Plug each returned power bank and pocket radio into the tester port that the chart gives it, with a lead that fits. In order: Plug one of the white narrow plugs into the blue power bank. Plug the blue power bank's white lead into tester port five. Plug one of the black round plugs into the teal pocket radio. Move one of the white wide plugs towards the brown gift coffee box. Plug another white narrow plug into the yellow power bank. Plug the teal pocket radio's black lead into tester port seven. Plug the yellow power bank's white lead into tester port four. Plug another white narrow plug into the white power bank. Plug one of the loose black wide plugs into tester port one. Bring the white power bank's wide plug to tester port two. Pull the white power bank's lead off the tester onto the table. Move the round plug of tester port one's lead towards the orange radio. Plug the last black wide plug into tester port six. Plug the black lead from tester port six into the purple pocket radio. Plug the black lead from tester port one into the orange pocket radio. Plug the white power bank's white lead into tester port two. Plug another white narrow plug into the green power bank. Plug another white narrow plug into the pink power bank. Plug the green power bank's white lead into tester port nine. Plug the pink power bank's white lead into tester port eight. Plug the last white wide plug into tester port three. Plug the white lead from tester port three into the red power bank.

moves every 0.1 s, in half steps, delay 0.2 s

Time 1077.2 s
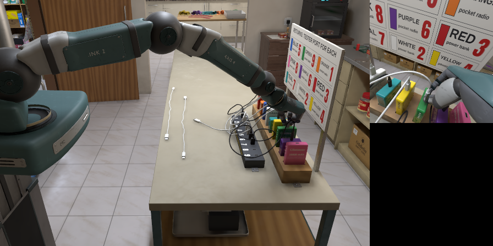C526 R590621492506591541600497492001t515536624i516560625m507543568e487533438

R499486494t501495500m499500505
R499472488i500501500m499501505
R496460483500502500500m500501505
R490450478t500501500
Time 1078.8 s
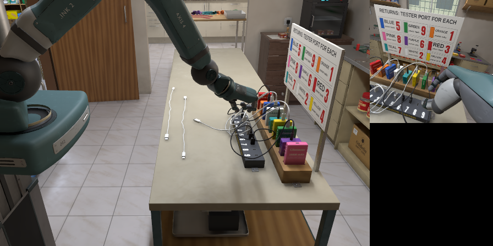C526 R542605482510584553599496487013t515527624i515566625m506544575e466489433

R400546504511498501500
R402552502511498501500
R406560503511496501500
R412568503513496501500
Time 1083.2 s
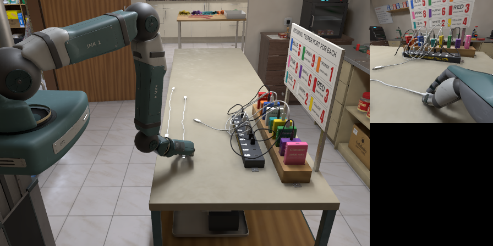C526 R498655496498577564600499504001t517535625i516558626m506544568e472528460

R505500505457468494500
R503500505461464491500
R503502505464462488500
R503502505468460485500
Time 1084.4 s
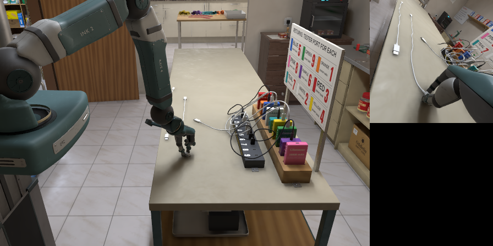C526 R500654498508600496562498578001t518535625i516558626m506544567e466516460

R500508498483458471500
R501510498486460468500
R501510498489462466500
R503510497489462464500
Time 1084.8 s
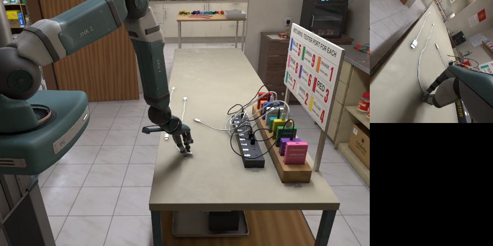C526 R501654497531595490536499593001t516536625i516559626m506544567e466517462

R503512497490464461500
R503512497494468458500
R507514496495470456500
R509514496497474453500
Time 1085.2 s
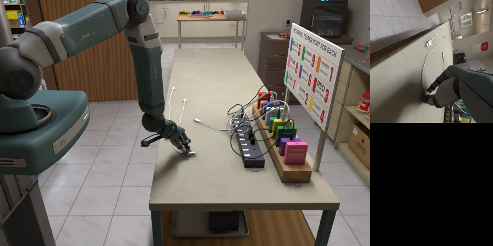C526 R502654497558581496510498600001t514536625i516558626m506544567e466522464

R509514496497478455500
R507512496497488472500
R503508497t502508497
hold
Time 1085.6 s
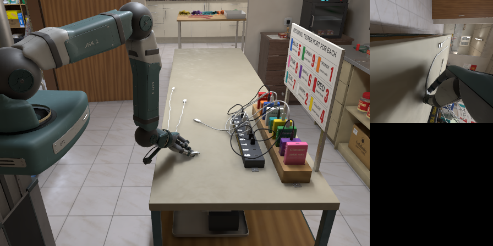C526 R504655498579561505494499600001t514535625i516558626m506544567e467532466

R501506498498500500500
Rt502510497i502491497
Rt502515496i502486495m500500499
Rt503518494i503482493m500500498
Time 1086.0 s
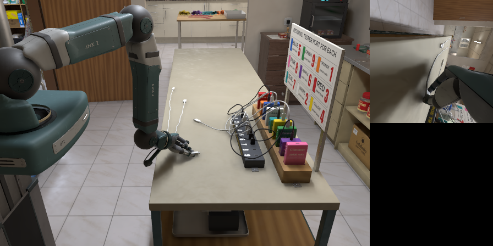C526 R505655498580560506493500600001t515535625i516558626m506544567e467532466

Rt503518494m500500497
R501500496499502502500
R501472489500508515500
R501442479500516527500
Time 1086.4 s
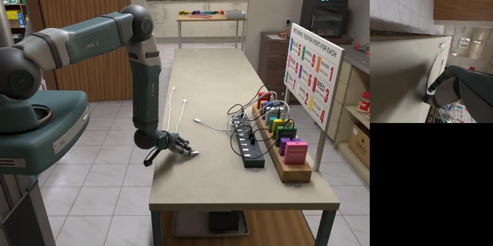C526 R505655497579561505494500600000t515536625i516558626m506544564e467532466

R501436454504526534500t503516494i503484494m500501499
R501448432505534536500t502515495i502485495
R506462418507538535500t502516494i503484494
R507470414508540533500t502518493i503482493
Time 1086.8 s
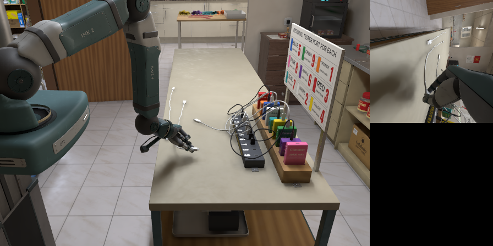C526 R504644488563577494512498599001t516536625i516558626m506545563e467514458

R507474412509542529500t502518494
R507476412511544528500
R511476413511546526500
R517476411510546524500
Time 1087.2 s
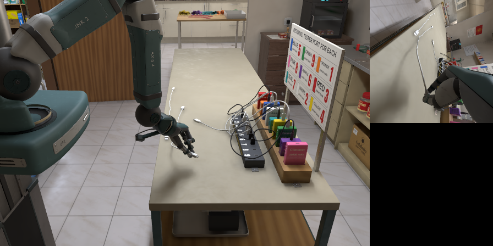C526 R504639470541590484542497591001t516536625i516558626m506545563e469503447

R520476408511546520500
R524476407513548517500
R528476404514548515500
R531474402513548511500
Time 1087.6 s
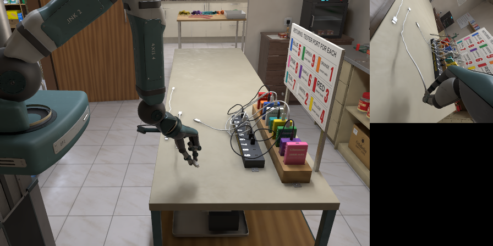C526 R507634451520597483571498570001t516536625i516558626m506545563e471495434

R535474401513550509500
R539474400514550507500
R544474403514550507500
R552470411516548504500
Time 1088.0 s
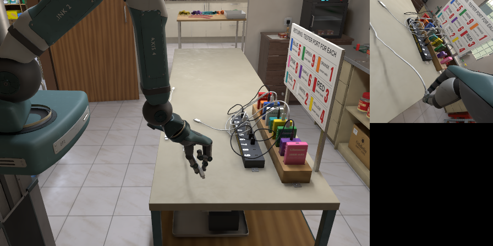C526 R513628431507599489592498539001t516536625i516558626m506545563e471489419

R567460432517544502500
R584454456518538500500t503518493
R594454495518526498500
R594456528516514496500t503516495i502485495
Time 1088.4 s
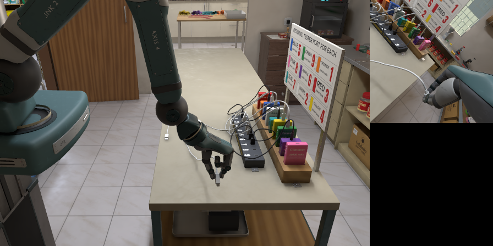C526 R526620418502600501600498507000t516536625i516558626m506545563e468485409

R591458550513506495500t503514495i502486495
R586460557511504493500t502509497i501491497
R585460561511502493500t502510497i501490497
R584462564511502495500t502512496i502489496
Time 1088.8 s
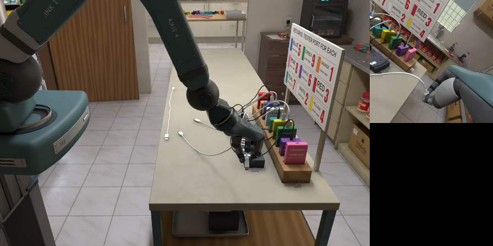C526 R546611428505599511600495499001t516536625i516558626m506545563e469486412

R582466564511502495500t502514496i502487496
R580470565511502495500t502515495i502485495
R576478564509500496500t503517494i503484494
R571486563507498496500t503518494i503482493
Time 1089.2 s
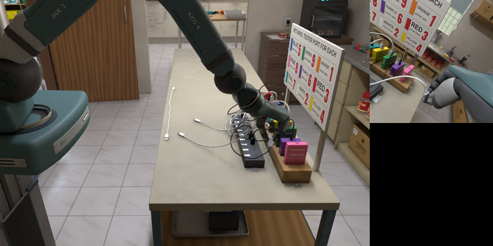C526 R564604441508598519600492497001t516536625i516558626m506545563e473491417

R567496564505496497500
R563502561503496497500
R558506560501494498500
R556510558501494498500
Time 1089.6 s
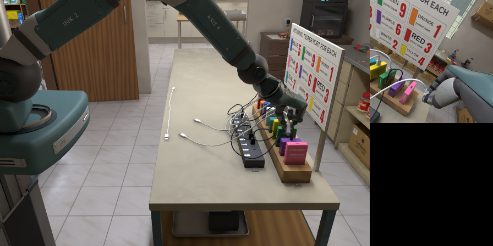C526 R579603455509597523600491499001t517536625i516557626m506545563e479500422

R553518555502494500500
R545524549500496500500
R530532530500496498500
R514538515
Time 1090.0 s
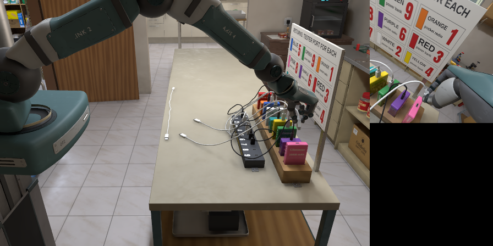C526 R591606467508597523600491503001t517536625i516557626m506545563e485514427

R505542505t502516495i503485495
R500538502t501511497i502490497
R500524500t501510497i501491497
Rt501509497
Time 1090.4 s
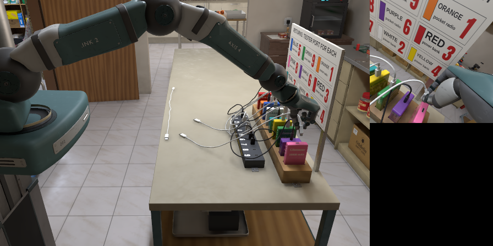C526 R593614469509597523599490504001t517536625i516558626m506545563e488521429

hold
Rt501510497
R500500500
R499502502t501509497i501492497m500499501
R490508519496492499500t501508498i501493498
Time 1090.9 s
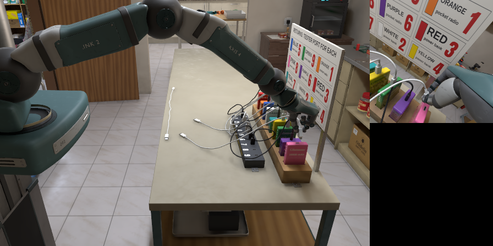C526 R593616469509597523599490504001t517535625i516558626m506545563e488522429

R483516531491484496500t501507498i501494498m500499502
R487524524493488498500m500499503
R493526506
R498516492500500500500m500500502
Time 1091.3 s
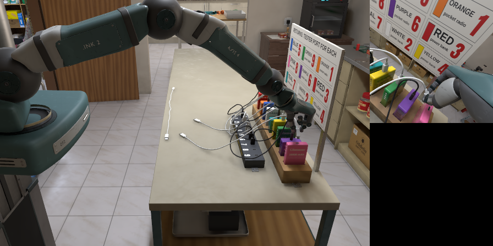C526 R590618473509598520599489512001t517535625i516558626m506544565e488524431

R500504484500502500500
R501498481
R501498479500502500500
R501498481500502500500
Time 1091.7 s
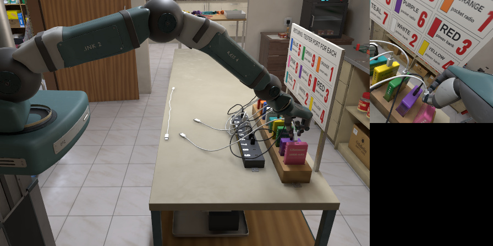C526 R590621471509598519599489511001t517535625i516559626m507544567e488524430

R500500482500502500500
Rt499506498m500500501
R501500496
hold
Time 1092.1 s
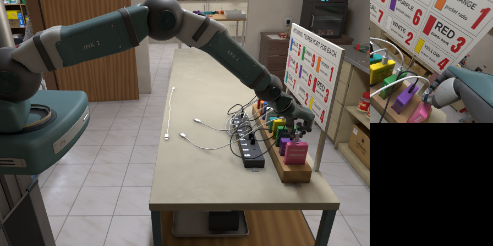C526 R590620467509598519599489510001t518536625i516559626m507544567e488523429

hold
hold
hold
R501488504t498507498i501492498
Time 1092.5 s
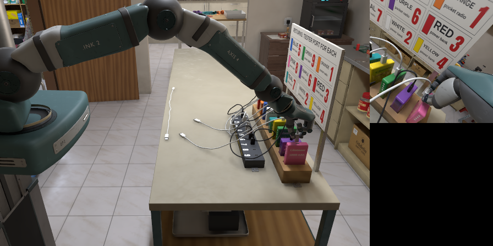C526 R590620467509598519599489510001t518535625i516559626m507544568e488523429

R503474503498498499500t498509498i501490498m500500499
R508472484495494495500i502490497m500500498
R512480464492494492500m500500497
R509490471494496493500t501510497
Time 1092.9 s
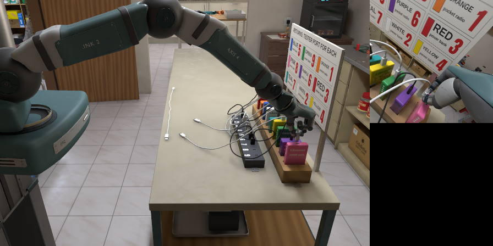C526 R591617467510598518599488511001t516535625i516558627m507544567e488520428

R505496488
hold
Ri501491497m500501499
hold
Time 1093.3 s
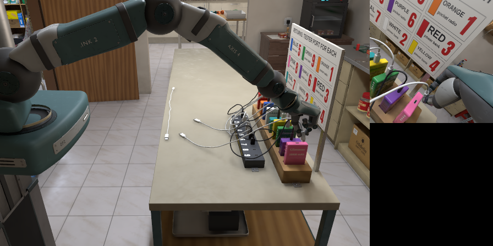C526 R593615463513598515598485514001t516535625i516558626m507544565e488519427

hold
hold
R490506509511514512500t502510497m500500499
R482512517522526521500t502511497i501490497
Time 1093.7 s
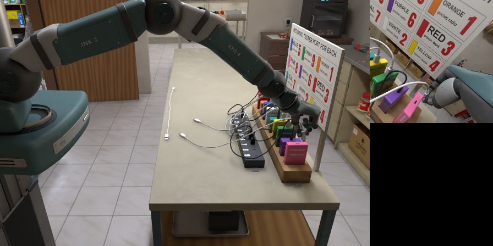C526 R593615462513598515598485514001t516535625i516558626m507545564e488519427

R487514514516520516500
R497512505
R502508500
R502506500
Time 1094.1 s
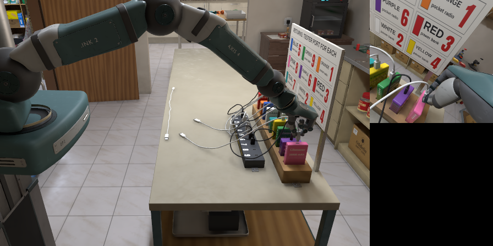C526 R590617465505597524600494500001t516536625i516558626m507545563e488521428

hold
R498504500
hold
R500502500
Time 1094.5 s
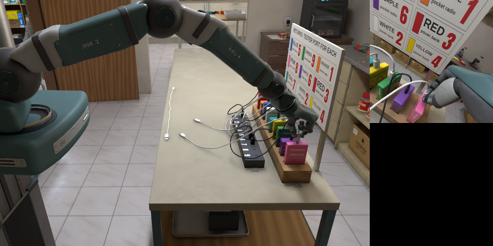C526 R590618465505597524600494500001t517536625i516558626m507545563e488521428

Rt501512496i502488496
Rt501510497i502490497m500500499
Rt501511497i502489497
hold
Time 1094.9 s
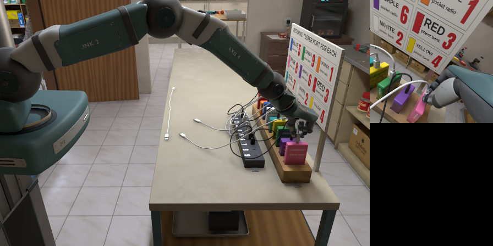C526 R590619465505597524600494500001t517536625i516558626m507545563e488522428

R500502498t500508498i501491497m500500501
R501504496
R500504494m500499502
R500502494
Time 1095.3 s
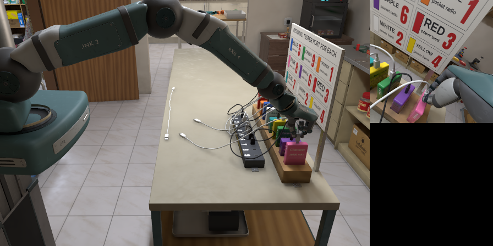C526 R590619465505597524600494500001t517535625i516558626m507545563e488522428

R500502494t500509497
R500502494
hold
Rt500508498
